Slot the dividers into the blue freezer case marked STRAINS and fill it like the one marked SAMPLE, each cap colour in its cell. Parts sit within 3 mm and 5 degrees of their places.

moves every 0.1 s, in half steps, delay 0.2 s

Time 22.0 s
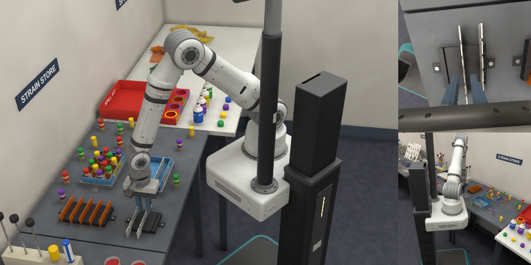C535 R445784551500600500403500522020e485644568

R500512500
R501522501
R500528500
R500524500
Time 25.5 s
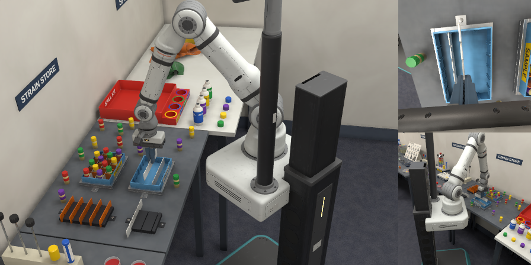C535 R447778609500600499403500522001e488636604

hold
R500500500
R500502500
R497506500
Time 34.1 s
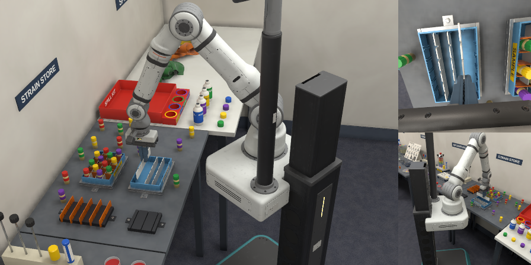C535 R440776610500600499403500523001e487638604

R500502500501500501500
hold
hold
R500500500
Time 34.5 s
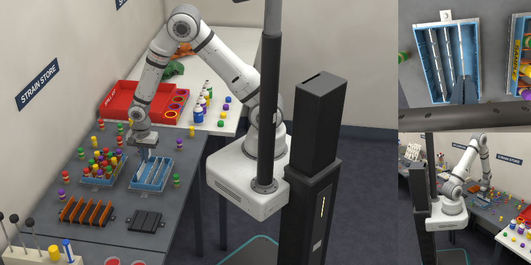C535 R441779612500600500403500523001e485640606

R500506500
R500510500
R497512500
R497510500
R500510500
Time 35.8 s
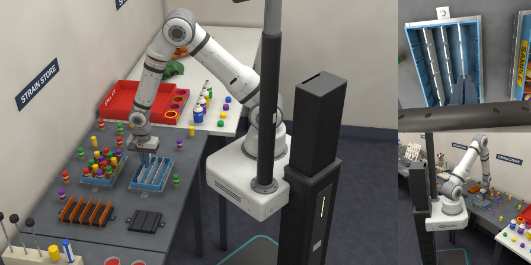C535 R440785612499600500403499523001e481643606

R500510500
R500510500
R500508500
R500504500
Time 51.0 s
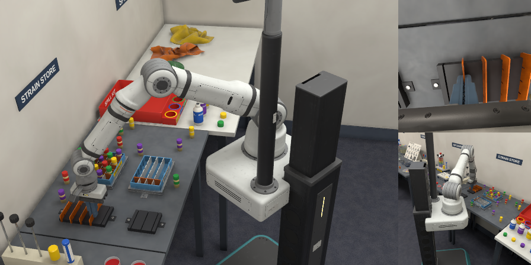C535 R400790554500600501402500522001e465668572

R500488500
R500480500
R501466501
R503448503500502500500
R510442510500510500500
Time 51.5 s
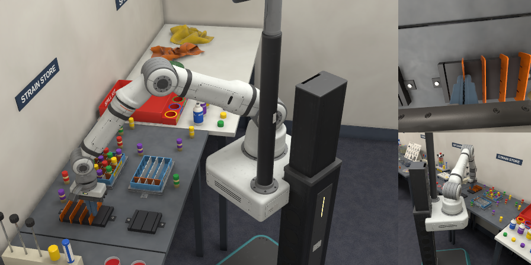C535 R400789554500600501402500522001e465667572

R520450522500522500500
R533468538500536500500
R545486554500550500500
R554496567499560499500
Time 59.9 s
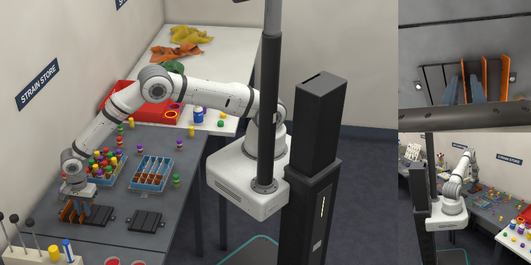C535 R391791556500600500402500522020e461674574

hold
hold
hold
hold
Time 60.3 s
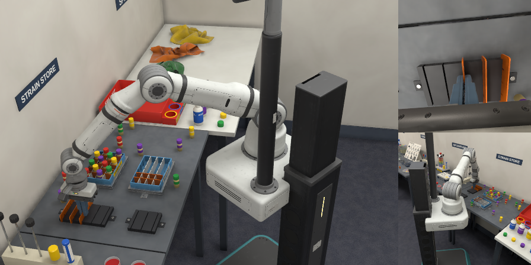C535 R391791556500600500402500522002e461674574

R500496500
R500492500
R500484500
R500476500
R501456501
R505442506500504500500
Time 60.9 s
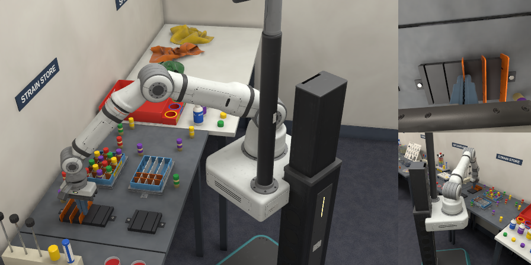C535 R391789556500600500402500522001e461673574

R518444519500516500500
R533460532500528500500
R549478550500544500500
R563490565500556500500
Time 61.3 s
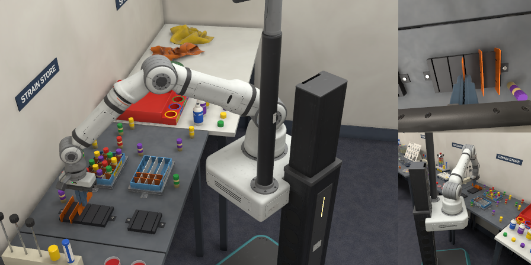C535 R393779558500600500404500527001e465666575

R571498576500564500500
R575500578499566499500
R576500579499566499500
R578500581500568500500
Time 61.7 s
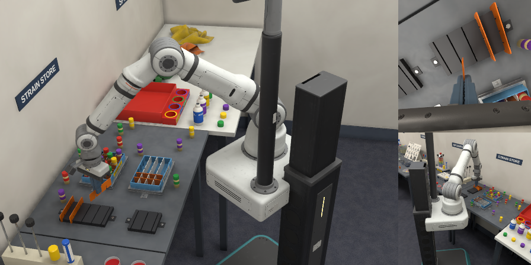C535 R405776570499600500420499561001e471654582

R578500581500568500500
R576500579500568500500
R576500579500568497500
R575500578500566497500
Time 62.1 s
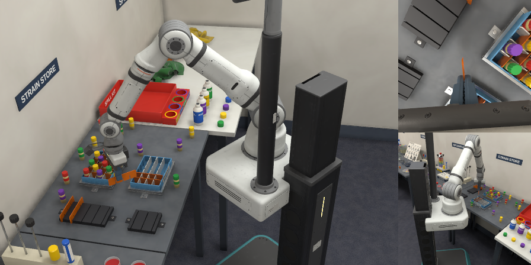C535 R421776587499600500459500591001e479645591

R567500569500558500500
R556502557500548500500
R540508540501534499500
R523512525501522499500
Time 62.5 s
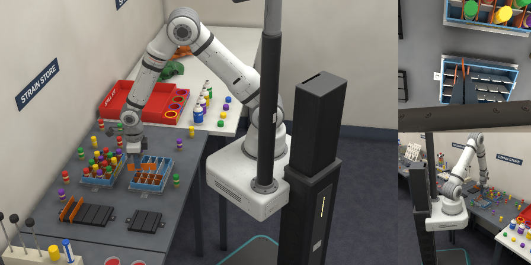C535 R437776603499600500505500600001e485639600

R510508510
hold
R500500500
R500500500
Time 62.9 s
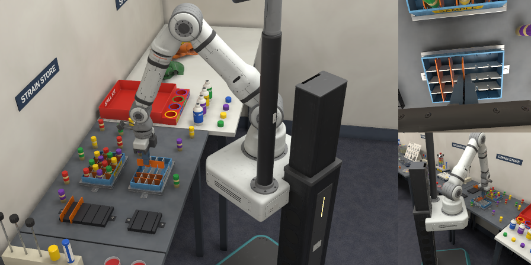C535 R443778608500600500523500597001e486638603

hold
R501504499
R502508496500502500500
R500510497
R500510500
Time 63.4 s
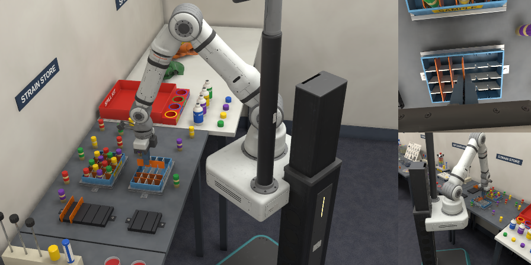C535 R443778608500600500522500597001e486638603

R500510500
R500512500
R500512500
R500510500
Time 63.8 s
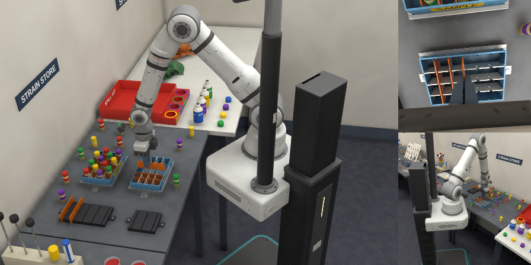C535 R443781608500600500523500597001e484640603

R500510500
R501510499
R501512499
R500510500
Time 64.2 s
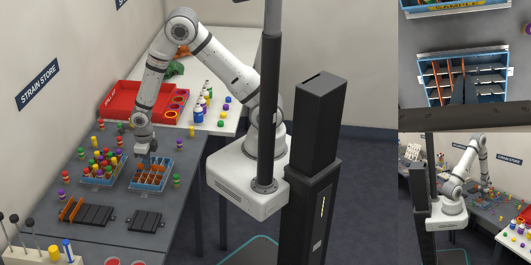C535 R443783608500600500523500597001e483641604

R500510500
R500510500
R500512500
R500512500
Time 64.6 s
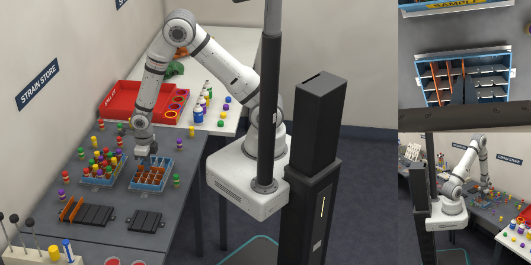C535 R443785608500600500523500597001e481643604

R500510500
R500508500
R500506500
hold
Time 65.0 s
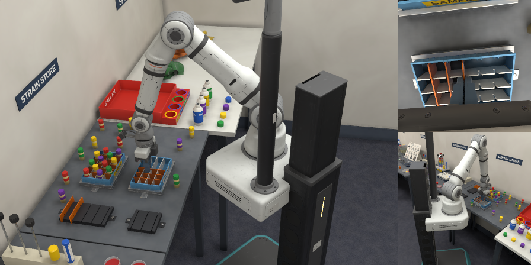C535 R443788608500600500523500597001e479644604

hold
R500500500500500500519
hold
hold
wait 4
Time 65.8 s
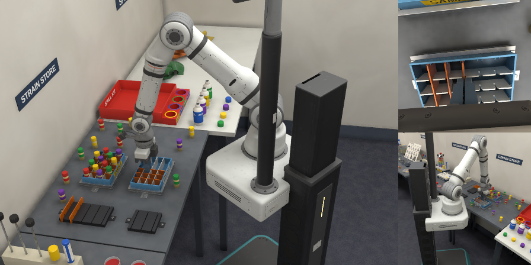C535 R443789608500600500523500597001e479645604

hold
hold
hold
R500494500
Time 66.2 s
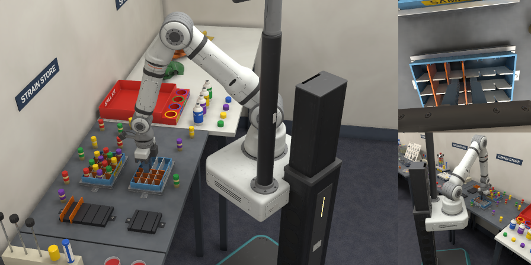C535 R443789608500600500523500597020e479645604

R500484500
R500468500500498500500
R497450497
R486446488500490500500
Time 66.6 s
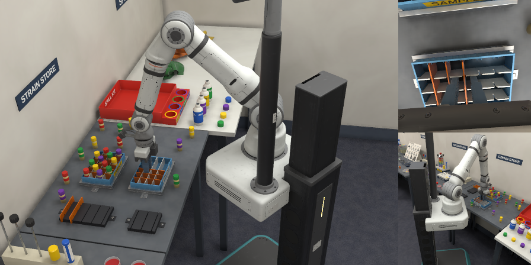C535 R443786608500600500523500597020e480644604

R471456475500478500500
R453474459500464500500
R434490444500452500500
R420498432500440500500
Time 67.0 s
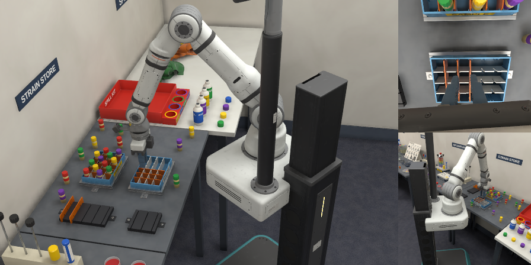C535 R440777606500600500515500599020e485639602

R412500426500434500500
R411500425500432500500
R411500422500432500500
R411500422499434501500
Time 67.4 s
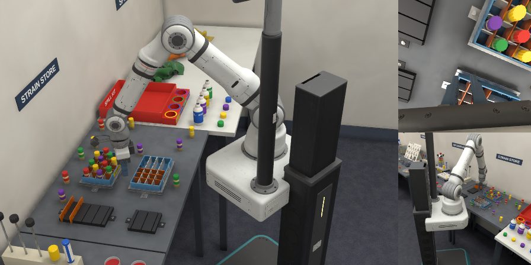C535 R424776592500600500475500597020e480644594

R409500423499434501500
R411502425499432501500
R411508425501432501500
R418518429501438501500
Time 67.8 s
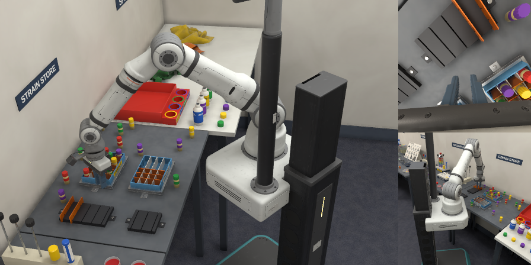C535 R405776576500600500432500573020e471654586

R429532438499446501500
R446536454499458501500
R464530470499472501500
R479516484500486503500
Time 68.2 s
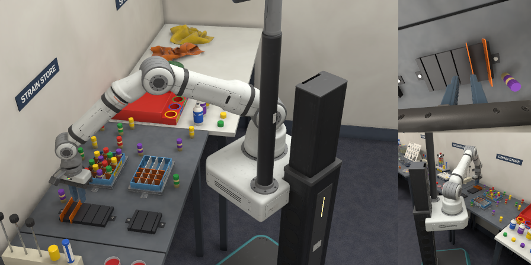C535 R386781560500600500405501532020e462669578

hold
R499500499500498500500
hold
hold
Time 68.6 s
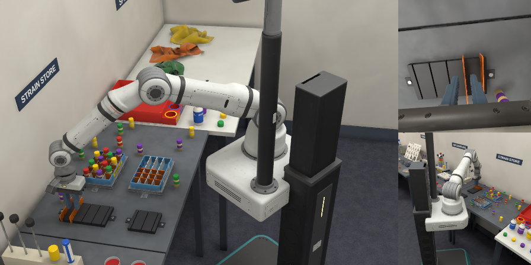C535 R382784557499600500403500523020e459677575

hold
R501506501
R500514503
R499524501
R499528501
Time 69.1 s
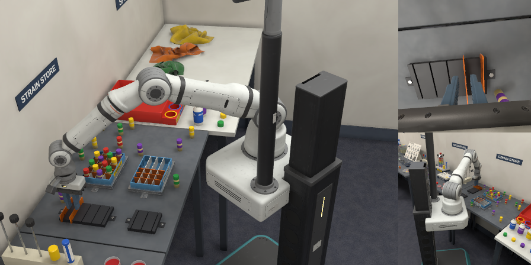C535 R382784557500600500402500522020e459677575

R500524500
R500516500
R500508500
hold
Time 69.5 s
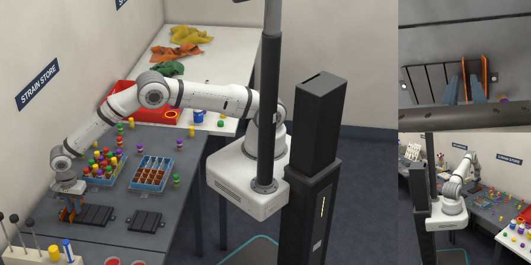C535 R382789558500600500403500522020e458681575

hold
hold
R500498500501500501480
hold
hold
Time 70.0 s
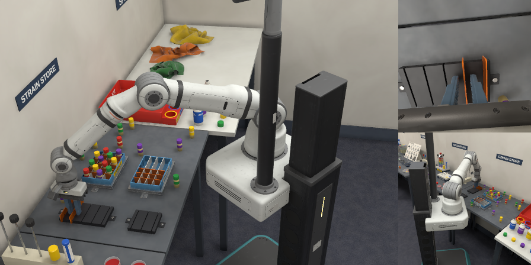C535 R382791558500600500403500522020e458681575

hold
hold
R500500500
R500498500
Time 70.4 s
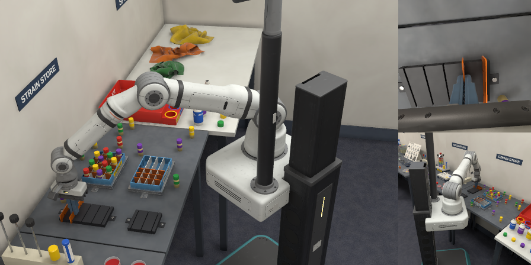C535 R382790558499600500403499522001e458681575

R500496500
R500488500
R500480500
R501464501500502500500
R504448504500504500500
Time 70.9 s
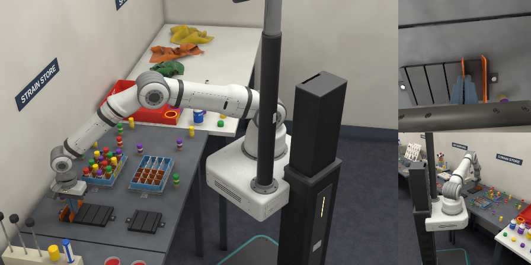C535 R382789558499600500403499522001e458680575

R515442513500510500500
R532452528499522499500
R549470547499536499500
R568486565500550500500
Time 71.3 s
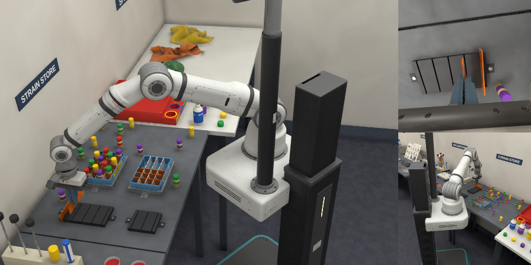C535 R384779559499600500404499528001e461673576

R582496577500560500500
R588498582500566500500
R590500585500566500500
R592500584500566500500
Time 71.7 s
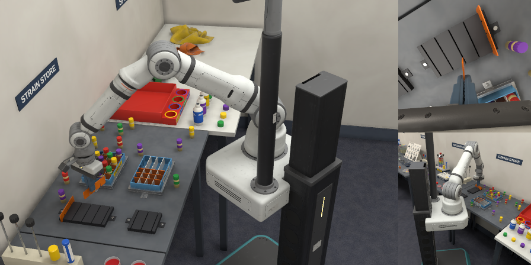C535 R399776573499600500421499561001e468659583

R593500585499568499500
R590498585499568499500
R590500585501566499500
R592500584501566499500
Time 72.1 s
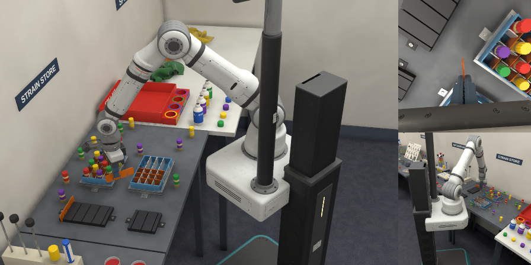C535 R416776589499600500454500589001e476647592

R586500578500562500500
R575500569500554500500
R558504553500542500500
R537510537501528499500
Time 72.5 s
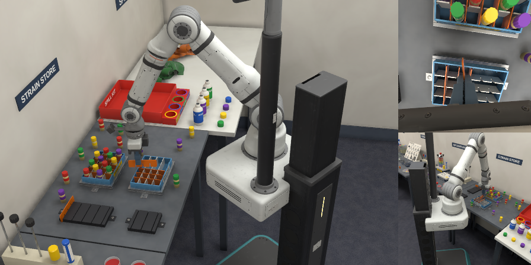C535 R435776606499600500500500600001e485639602

R521512519501516499500
hold
hold
R500498500
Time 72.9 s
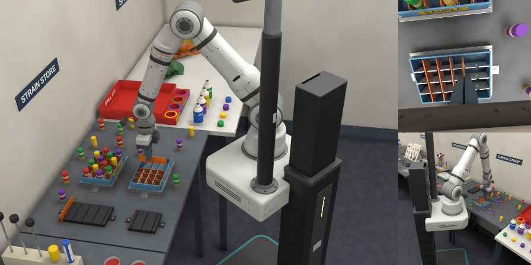C535 R444778614499600501523499597001e487638607

hold
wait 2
R497504500499500499500
R497508500496498498500
R499512501
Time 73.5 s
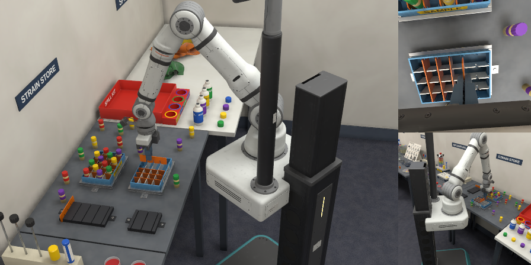C535 R444778615500600501523499597001e487638607

R500512500500500500500
R501512499
R501510499
R500510500
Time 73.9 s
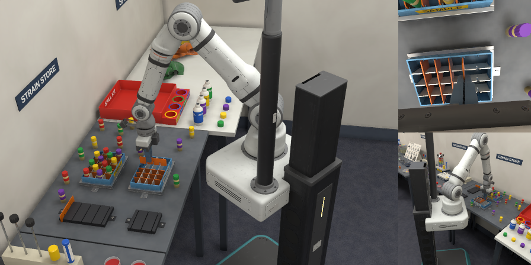C535 R444780615500600500523500597001e485639608

R500510500
R500512500
R500512500
R500512500
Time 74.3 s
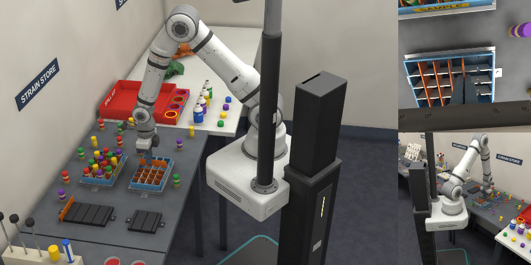C535 R444783615500600500523500597001e484641608

R500510500
R500510500
R500510500
R500512500
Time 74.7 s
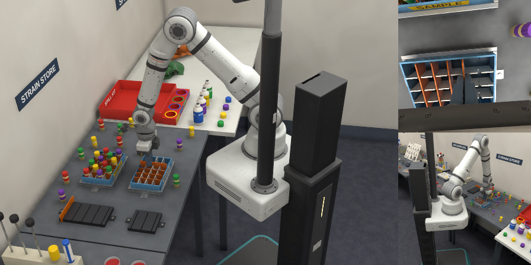C535 R444785615500600500523500597001e482642608

R501512499
R501512499
R500510500
hold
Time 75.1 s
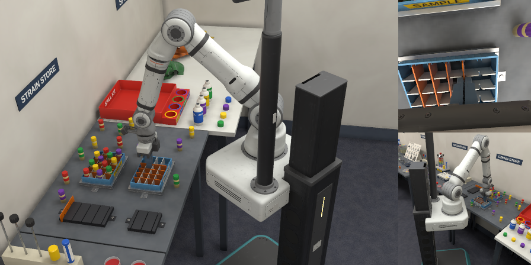C535 R444787615500600500523500597001e480644608

hold
R500502500500500500519
hold
hold
hold
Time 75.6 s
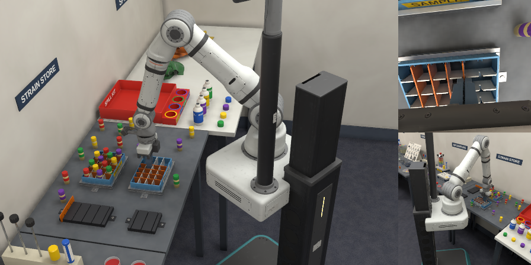C535 R444788614500600500523500597001e480645608

hold
hold
R500498500
R500488500
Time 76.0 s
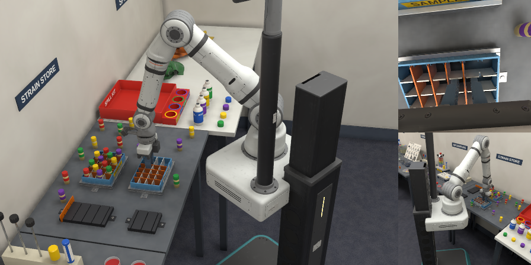C535 R444789614500600500523500597020e479645608

R500474500
R497452497500498500500
R490438493500492500500
R471444478500482500500
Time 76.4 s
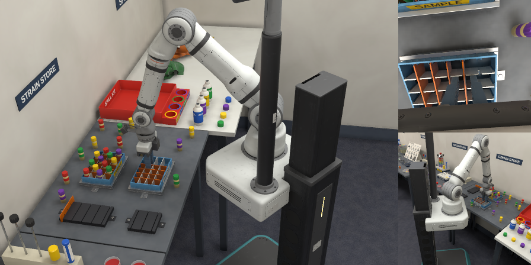C535 R444785614500600500523500597020e481643608

R452462460500470500500
R427482442500454500500
R411494430500442500500
R402500421500438500500
